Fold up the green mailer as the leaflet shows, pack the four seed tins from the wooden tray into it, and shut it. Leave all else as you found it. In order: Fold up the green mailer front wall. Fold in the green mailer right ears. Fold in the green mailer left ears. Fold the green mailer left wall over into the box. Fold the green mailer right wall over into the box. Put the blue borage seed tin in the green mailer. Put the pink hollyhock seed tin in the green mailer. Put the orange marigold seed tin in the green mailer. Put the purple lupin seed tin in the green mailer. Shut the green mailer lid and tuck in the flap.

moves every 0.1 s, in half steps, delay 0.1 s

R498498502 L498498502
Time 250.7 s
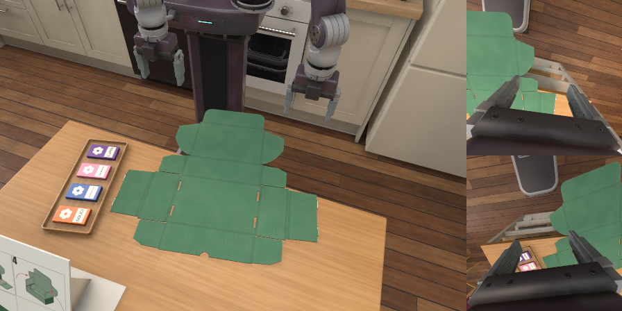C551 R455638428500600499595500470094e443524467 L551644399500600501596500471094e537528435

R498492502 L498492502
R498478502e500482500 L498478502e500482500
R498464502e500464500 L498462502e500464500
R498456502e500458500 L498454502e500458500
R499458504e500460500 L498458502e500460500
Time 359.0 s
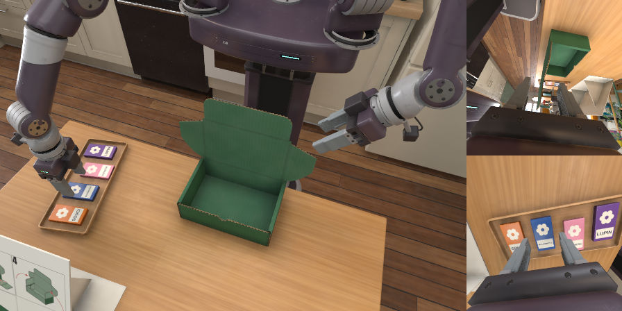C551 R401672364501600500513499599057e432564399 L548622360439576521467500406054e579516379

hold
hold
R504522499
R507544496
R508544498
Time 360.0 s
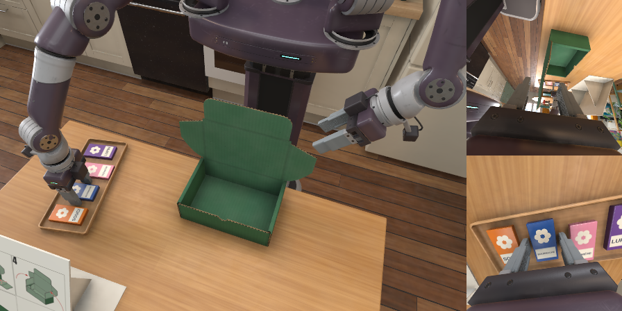C551 R401683364501600501513499599057e432574398 L548622360439576521467500406054e579516379

hold
hold
R502498502500502500460
R502498502500502500460
R500498502500500500490
R500498500498500500490
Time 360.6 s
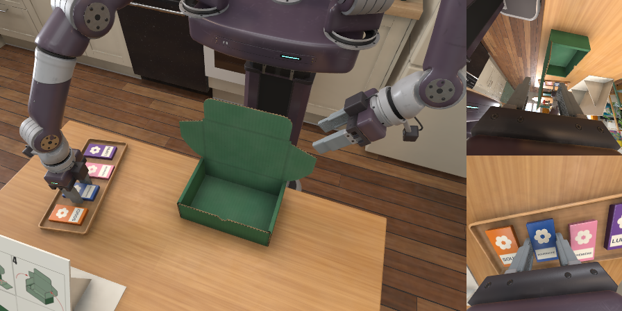C551 R402683364501600501514499599045e432574398 L548622360439576521467500406054e579516379

R500496500498500500490
R500484502
R505466503
R531446501500502500500
R566434502502506500500
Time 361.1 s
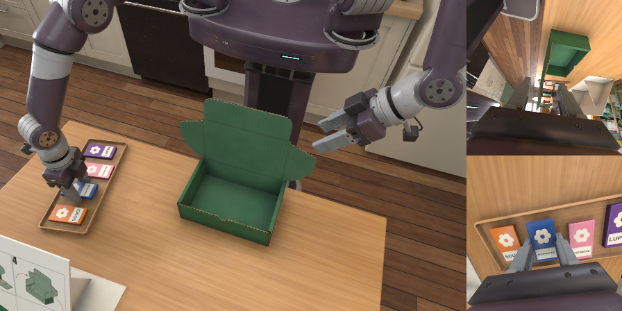C551 R402680364500600499514501599045e432570398 L548622360439576521467500406054e579516379

R595440502502508500500
R615456504502510500500
R624466504502510498500
R624468504502510498500
R622468504502512498500
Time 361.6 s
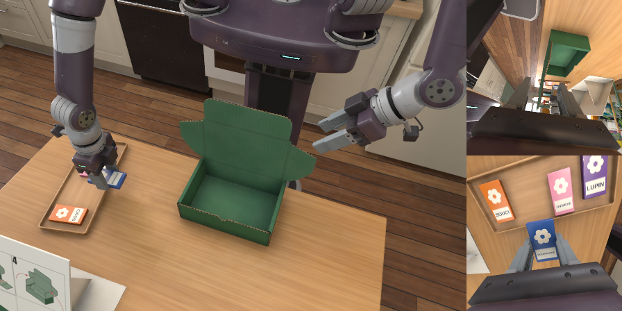C551 R427666364499600500522501598045e446549395 L548622360439576521467500406054e579516379

R621468502502512498500
R622472498502508498500
R623480494500506498500
R624490486500506498500
R624494479
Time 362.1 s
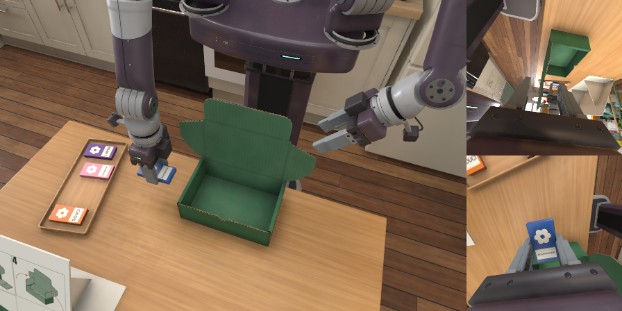C551 R460659363499600500531500595045e468539392 L548622360439576521467500406054e579516379

R624498477502502498500
R622502478
R616518477500502498500e577522477 Le500500502
R604536478
R566564486
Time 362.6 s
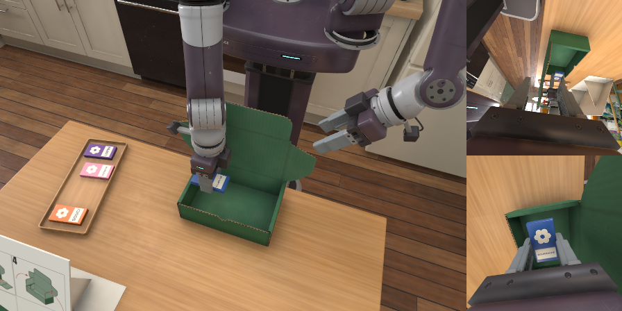C551 R493660356499600501533500594045e491541387 L548622360439576521467500406054e579516379

R524584497
R502582500
R498568502
R498548502
R499528504
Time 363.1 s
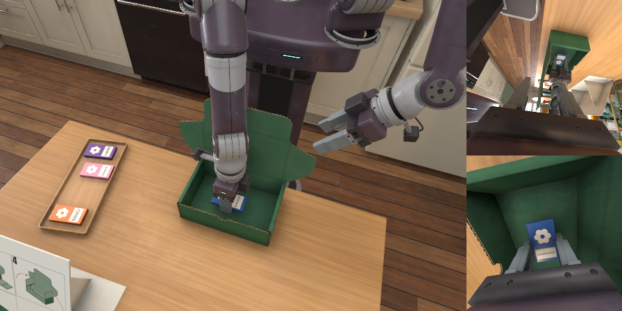C551 R501681354500600501533499594045e497561382 L548622360439576521467500406054e579516379

R499512504
hold
hold
hold
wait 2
R497500503
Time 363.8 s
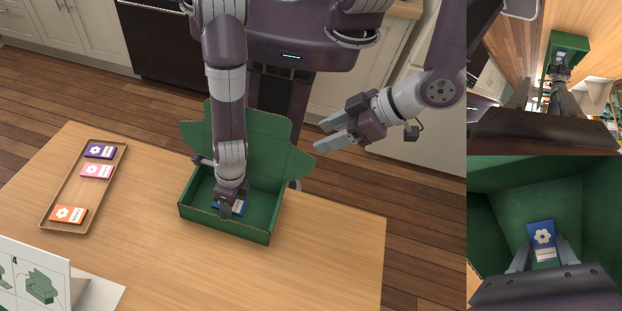C551 R502683354500600500533500594045e497562381 L548622360439576521467500406054e579516379

hold
hold
hold
R498500502500500500513
hold
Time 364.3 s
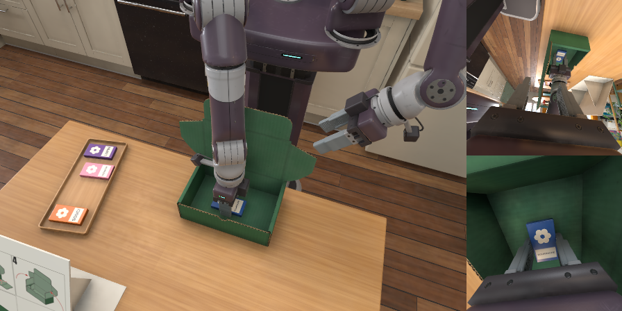C551 R501683354501600500533500594045e496562381 L548622360439576521467500406054e579516379

hold
hold
R498498502
R498494502
R498480502
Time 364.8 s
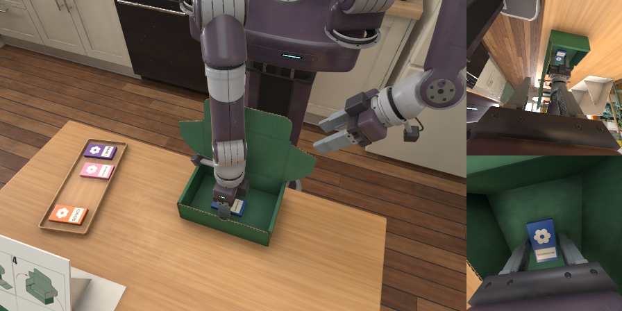C551 R501683354500600500533500594058e496562381 L548622360439576521467500406054e579516379

R500450502
R500426502
R498412500
R478416505
R435432514
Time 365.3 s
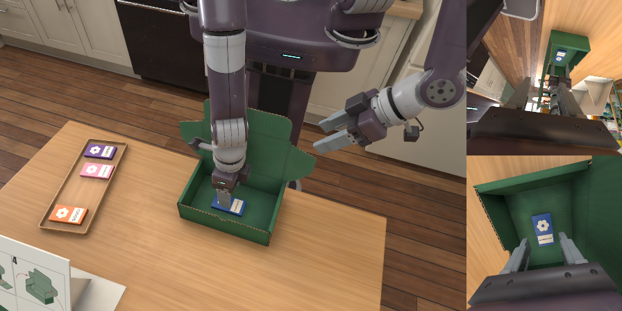C551 R501667354501600499533500594058e496549384 L549622360439576521467500406054e579516379

R401456523502498500500
R383478527502496500500
R378494530
R378498532500496502500
R380498532
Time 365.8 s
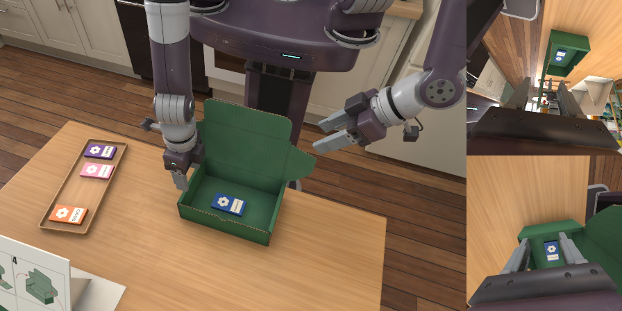C551 R473659360501600500531499595058e478538389 L548622360439576521467500406054e579516379

R380502534500494502500
R379506538500492502500
R380510540500490502500
R382512542500490502500
R382510542500490502500
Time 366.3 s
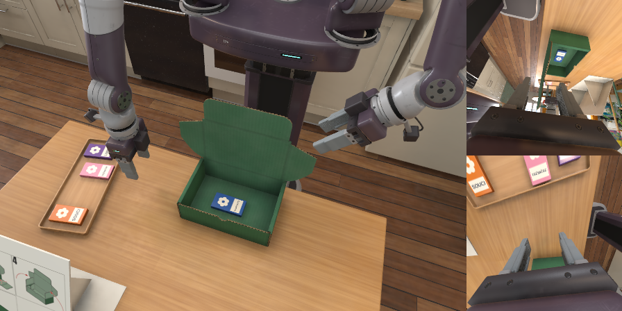C551 R440660370501600500524500597058e455539395 L548622360439576521467500406054e579516379

R382510540500488502500
R382512540500488502500
R397524536500490502500
R428544526498494502500
R461550517
